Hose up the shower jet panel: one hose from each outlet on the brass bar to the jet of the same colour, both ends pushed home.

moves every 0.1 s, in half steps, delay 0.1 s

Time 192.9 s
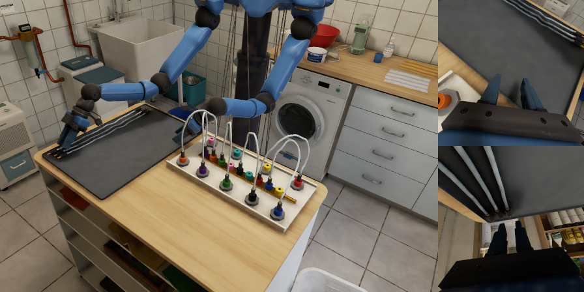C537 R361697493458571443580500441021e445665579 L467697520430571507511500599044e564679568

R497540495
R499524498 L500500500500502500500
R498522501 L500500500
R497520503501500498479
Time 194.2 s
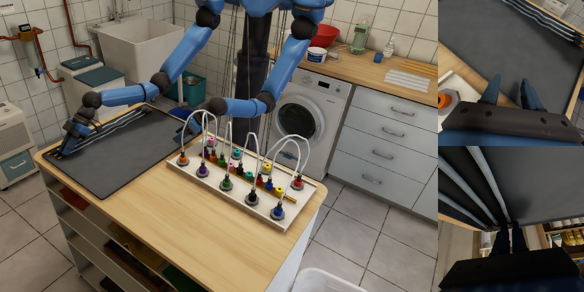C537 R361703492458570442581500441011e445665579 L468697520430571508512501599044e564679568

R516452504493508489500 L500502500
R518412499484514486500
R516438500 L502498501
R508480500495502497500
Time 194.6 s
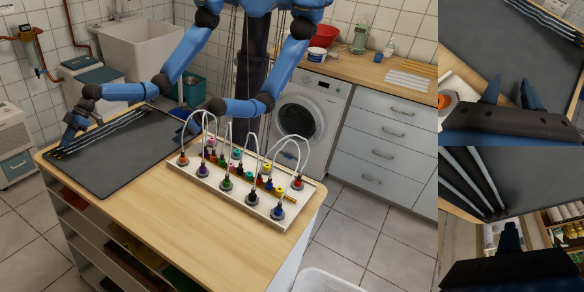C537 R363692493459569441577491436000e446667580 L467698520430571508512500599044e564679568

hold
hold
R495506503505496505521
R491508506510494508500
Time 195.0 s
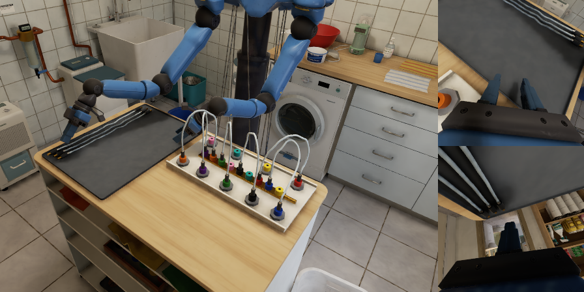C537 R364689493459569439576488436000e446667580 L468697520430571508512500599044e565679568

R490506509511492510500
R491506506511492510500
R495504503508496506500
hold
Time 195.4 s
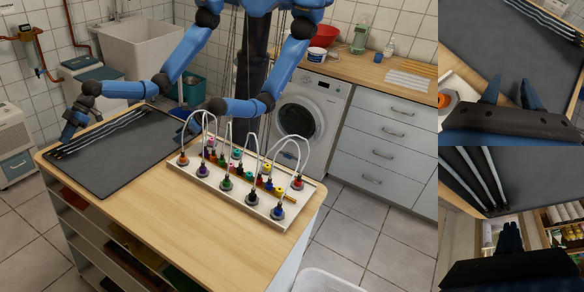C537 R362691494458570443580499440009e445666579 L468697520430571508512500599044e564679568

hold
hold
hold
R498526494
R497552488
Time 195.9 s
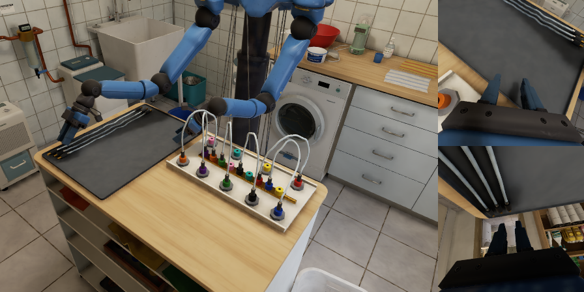C537 R362691494458571444580500440021e445666579 L468697520430571508512500599044e564679568

R497558488
R496548493
R497530497
R500516500
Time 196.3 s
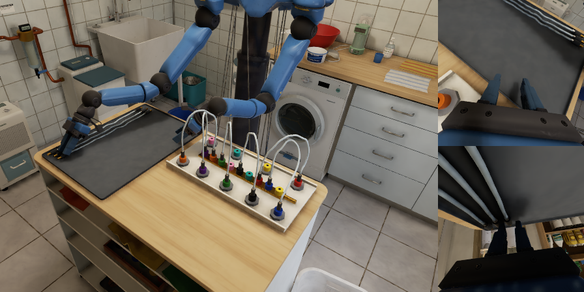C537 R361701492458571444580500440021e445665578 L468697520430571508512500599044e564679568

R501510502
hold
R500498500
R500498500500498500479
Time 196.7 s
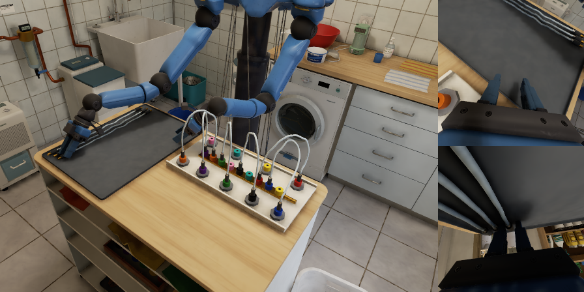C537 R361705492458571443580500440021e445665578 L468697520430571508512500599044e564679568

hold
hold
hold
hold
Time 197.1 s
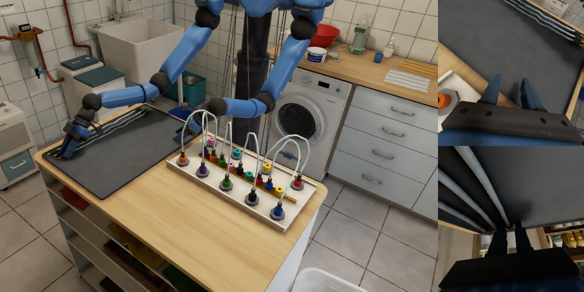C537 R361705492458571443581500441015e445665578 L468697520430571508512500599044e564679568

hold
hold
hold
R502482501498502499500
R505462503497502497500
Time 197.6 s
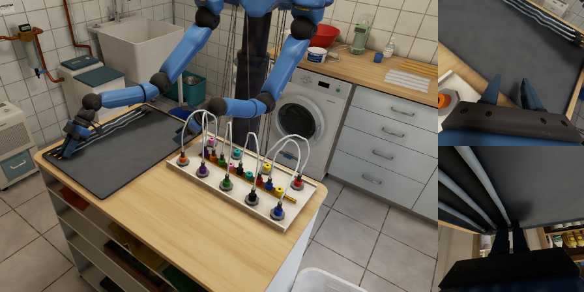C537 R361704492458571443580500441013e445665578 L468697520430571508512500599044e564679568

R513434503492508492500
R525408500481514484500
R538396494473520474500
R545394490467526467500
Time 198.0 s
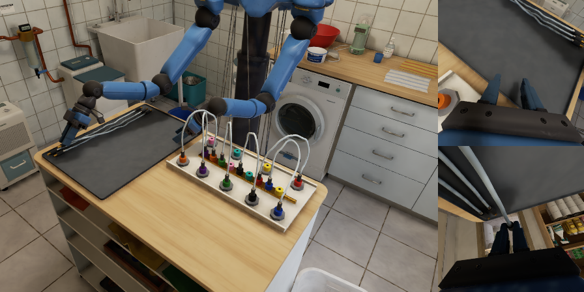C537 R365688492460568439575486435013e446667579 L468698520430571508512500599044e564679568

R555396488460530459500
R565400487456530451500 L499498498
R571404488457530445500
R575408487456530441500
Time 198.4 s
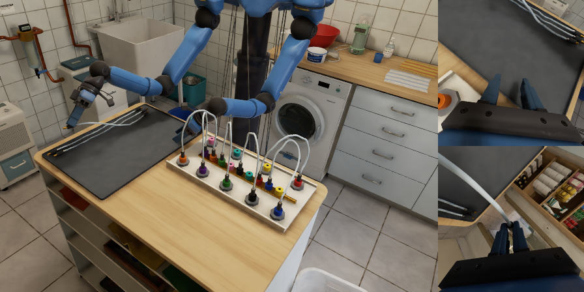C537 R378665489466560428547445431013e449668580 L468697520430571508512500599044e564679568

R581412487456528435500 L500500500
R584416491458524432500 L498500499
R586420496461522429500
R588426498464520427500
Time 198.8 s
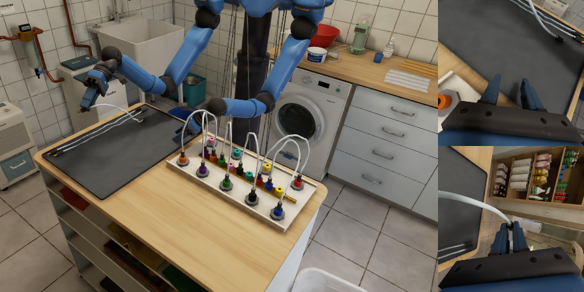C537 R396646488477549416498414450013e451670579 L467697520430571508512500599044e564679568

R589430502466516426500 L500500500
R586436505471512429500
R574448506478508438500 L499498498
R559460505485504448500
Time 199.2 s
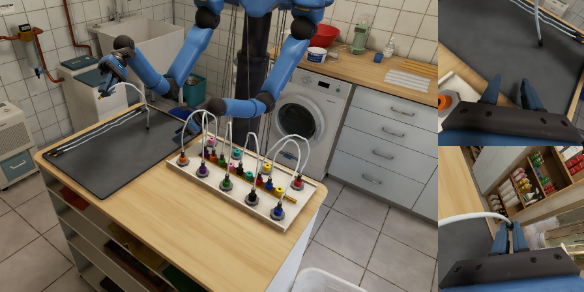C537 R415631488490538408447420473013e454672579 L467697520430571508512500599044e564679568

R540472504490502463500
R524484504494502479500
R511492503
R504498501499500498500
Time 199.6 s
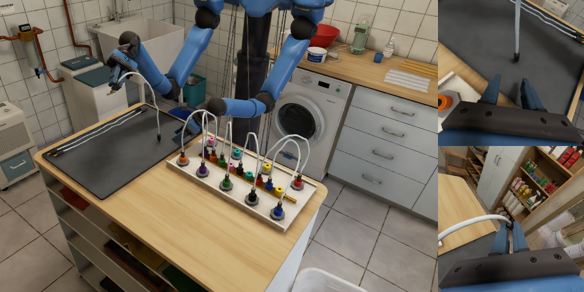C537 R422626489496533406429433479013e455672579 L467697520430571508512500599044e564678568

hold
hold
hold
hold
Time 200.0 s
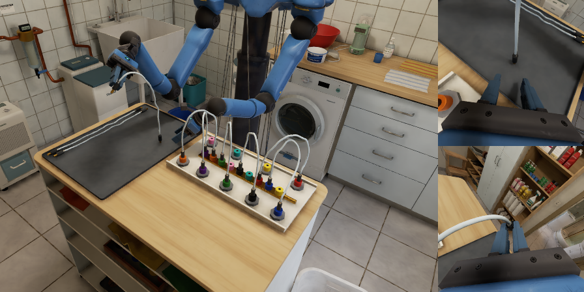C537 R423626489497533406428434479013e455672579 L467697520430571508512500599044e564678568

R500498500
L489504505507496502500
L458512513522490507500
L436516517527486508490
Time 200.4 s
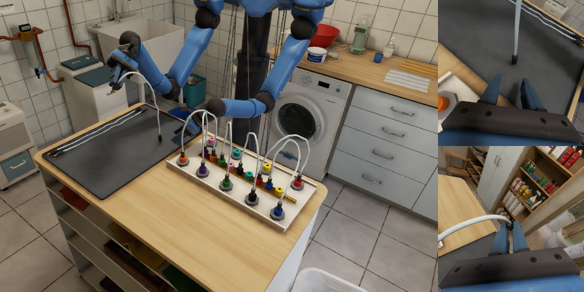C537 R423626489497533406428433479013e455672579 L466698520429570509511498599044e564678568

R498500501 L435512511516492504500
L448508505504498501482
L467502500
L485500500498500501471
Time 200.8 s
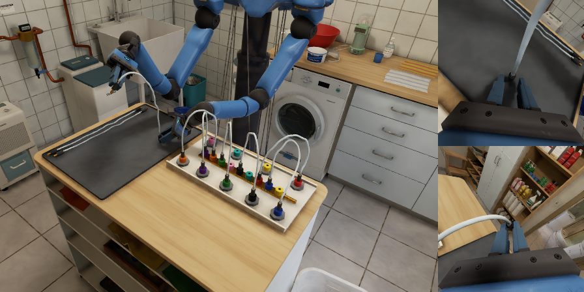C537 R422626489497533406428433479013e455672579 L452701522426566513505486599026e557673566

L496500501
hold
hold
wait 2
R511504503499500498500 L502482499
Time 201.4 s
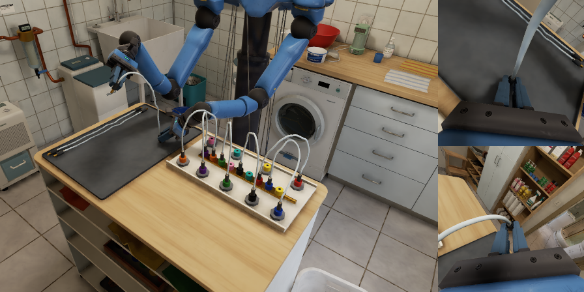C537 R423626489497533406428433479013e455672579 L451701522426566513505487599013e555672565

R525512508497502497500 L504460499500498500500
R544520511487506497500 L519438495498492501500
R559526512474510496500 L541430491494488500500
R554520509458514496500 L569458488489480499500
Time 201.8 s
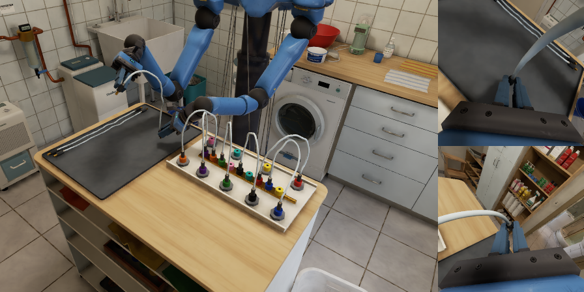C537 R428629491495529404427434484013e461677582 L452693522426566510502487599013e556673566

R541508508448520497500 L592492487487474497500
R537510522446520498500 L606504485489478497500
R543518532451516496500 L611500484493482498500
R566540524480498485500 L611492482497488497500
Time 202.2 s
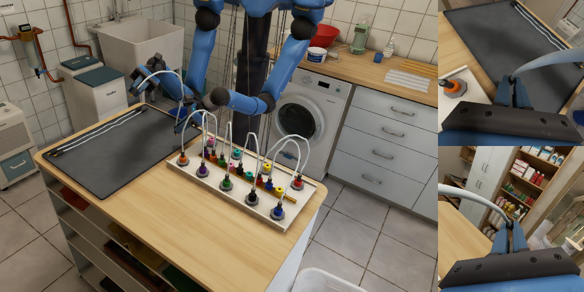C537 R437632492484499401425435513013e480690600 L468688519426567494487495599013e568682572

R591564509510478475500 L608484478499494496500
R606574502533464469500 L595480469501494496500
R615576505548454469500 L583480460501490498500
R615576522556452475500 L574480452499486498500
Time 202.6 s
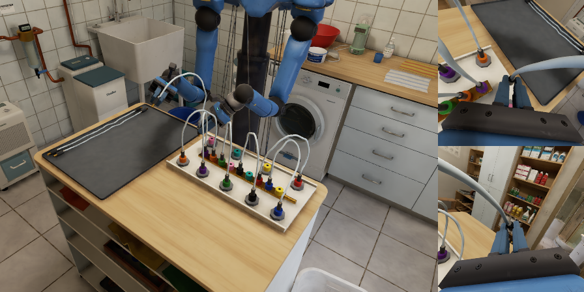C537 R454643497489494401416448512013e490694613 L492685515428568486479498598013e578687575

R612574541559452481500 L573478448499482496500
R603572562560454484500 L580474440499476496500
R593572579562454490500 L590474431499472498500
R577572590559458497500 L592482433499472498500
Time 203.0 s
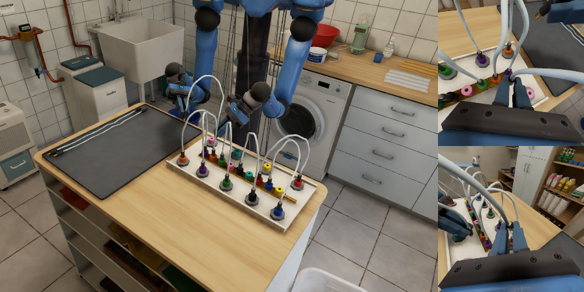C537 R481662505529538412413473459013e489693610 L512679502433570476465499594013e583687571

R561572592554464501500 L585496439499472498500
R542568576544472501500 L566516450499478498500
R524562554530480503500 L543534466499486498500
R512546530515488502500 L520536482499492498500
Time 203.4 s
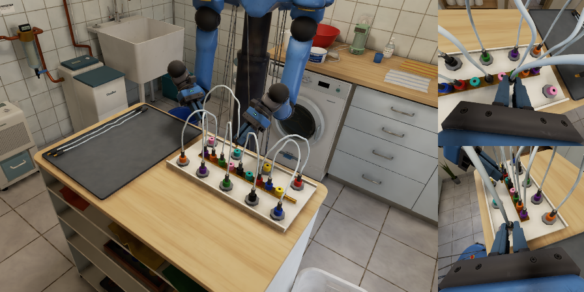C537 R495676522548564440426493433013e490693610 L529678489439570464448499586013e588686569

R505528513506496500500 L507528494
R501512504502498501500 L500514500500498500500
R500502500
L500500500
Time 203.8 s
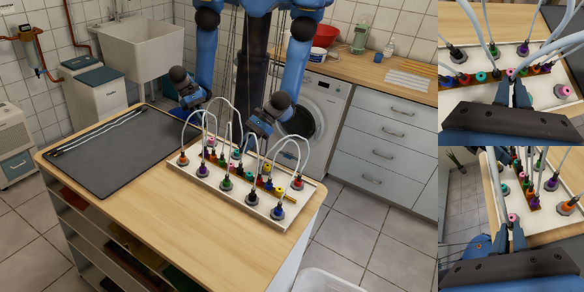C537 R497685528552570451431500428013e491694613 L533685486441571461444500583013e590688571

hold
R503500497 L497500497
R522506480499500498500 L473508484499500502500
R541514460 L450516467497500505500
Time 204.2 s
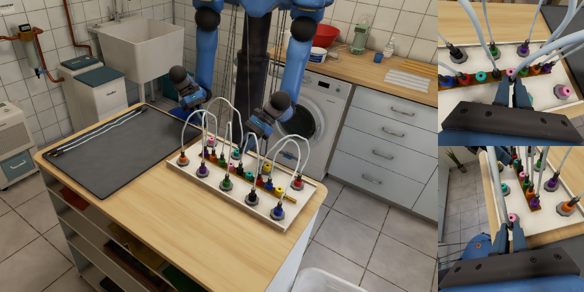C537 R497685528551571452431500427013e491694613 L533685486441571461444499583013e590688571

R536520464 L457518470497500503500
R520520480 L477518483
R507518494 L493518496
R502516501 L499514502
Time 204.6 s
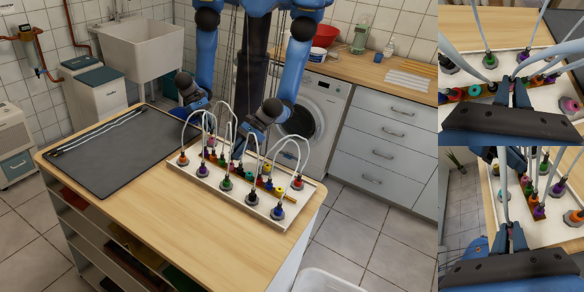C537 R504689521552570452432501427013e492694612 L525689480440569460444500583013e587686569

R501516502 L501514502
R500518500 L500518500
R500518500 L500518500
R500520500 L500520500
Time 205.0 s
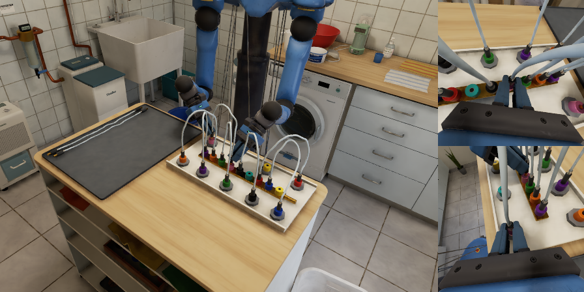C537 R505692521552570451432500427013e493694614 L524692480440568459444500583013e587687570

R499520498504500501500
R499514498
hold
hold
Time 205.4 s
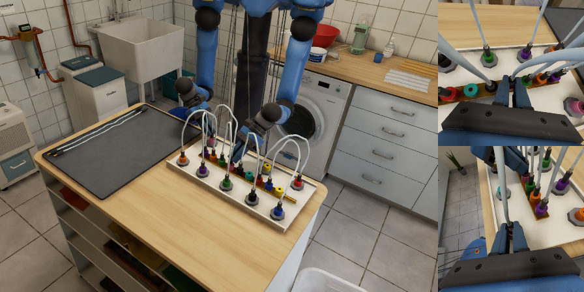C537 R505693521553569450431500427013e493694615 L524693480439568458444500583013e588687571

R499512498504500501510 L501514498503500497510
R499512498504500501508 L501514498503500497508
hold
hold
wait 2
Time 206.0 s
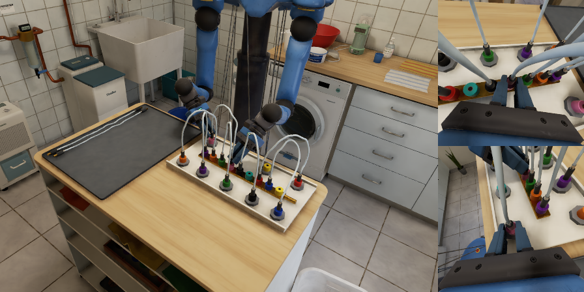C537 R505695521553570452431501427021e493694615 L525695480440568459444500583021e588688571

hold
hold
L499498502
hold
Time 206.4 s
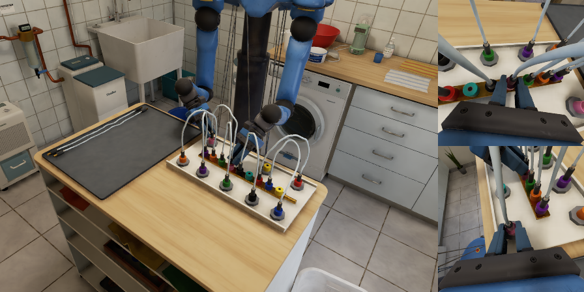C537 R505695521553570452431501427021e493694615 L524695480440569459444500583021e588687571

L500500500
R503486497 L495486497
R514456490499500502500 L485456491501500498500
R517448487 L482446488503500495500
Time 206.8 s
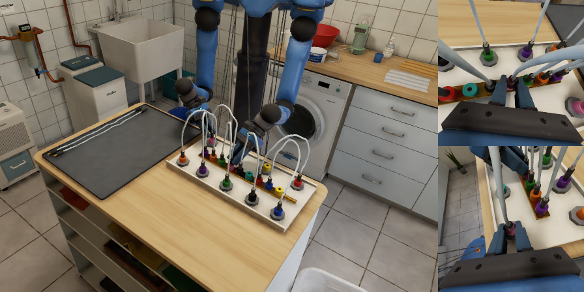C537 R505693520552570452431501427021e493694614 L524694480440569459444500583021e587687570

R508470492 L492470492
hold
R500500500
R501500502500500500487 L501500502500500500487
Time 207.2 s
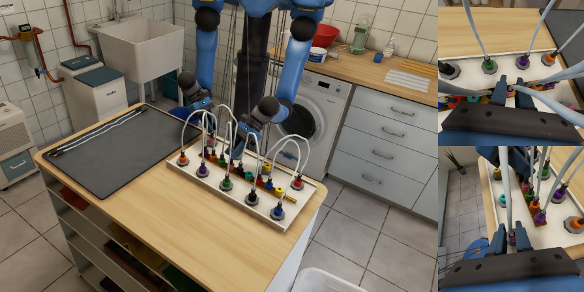C537 R507686518552571451431500427021e492693609 L522687478442571460444500583021e584684565

hold
hold
hold
hold
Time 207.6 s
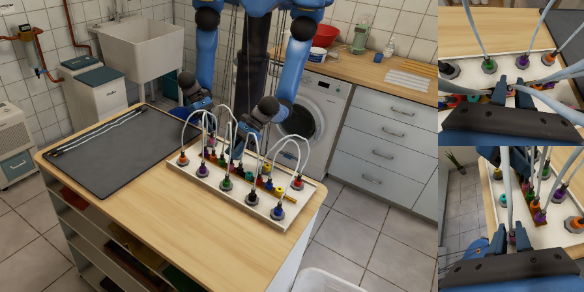C537 R507686519552571451431500427021e492693609 L522687478442571460444500583021e584684565

hold
hold
hold
hold
